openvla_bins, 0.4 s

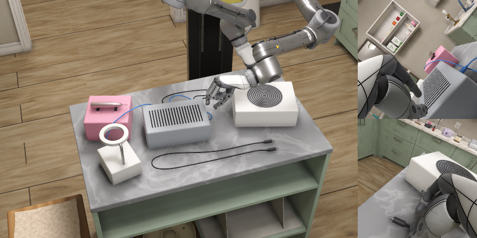R 319 -181 2048, 27 64 72, 38 61 -69, 7, tips 17 34 122, 18 67 124, 7 47 81, -11 43 71. L 120 -56 1797, -49 79 37, 86 37 34, 6, tips 16 -34 134, 17 -66 135, 7 -47 80, -11 -43 71. Base. Camera 1338, -3 -72 -69

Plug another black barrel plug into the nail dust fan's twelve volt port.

140 140 146 128 128 128 17 128 128 128 128 128 128 128 128 128 128 128 128 128 128 128 128 128 128 16 128 128 128 128 128 128 128 128 128 128 128 128 128 128 128
